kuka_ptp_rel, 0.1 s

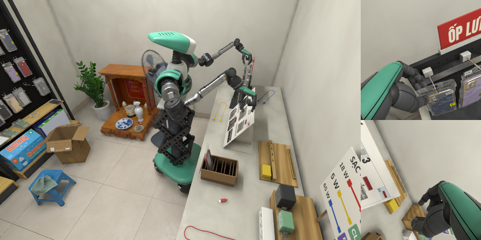R joints 108 73 -82 114 64 -86 18, 496 -353 1217, 10 -45 -89, 98 20 1, 19, tips 15 23 124, 15 71 126, 6 43 74, -10 40 66, -21 39 59. L joints 57 52 2 48 71 -88 -30, 546 550 1107, 8 -36 -93, -98 13 -13, 15, tips 15 -32 125, 24 -62 126, 7 -62 125, -10 -40 62, -22 -40 55. Torso joints 324. Base. Camera 348 -1223 1828, -20 75 -63, 97 22 -5

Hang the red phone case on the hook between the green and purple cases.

R: GRIP(19.5)
L: PTP_REL {A1 0.00, A2 0.09, A3 0.05, A4 0.17, A5 0.03, A6 -0.15, A7 0.13}
L: GRIP(15.6)
L: SET_ring({ring_x 0.1, ring_y 0.2, ring_z 1.4})
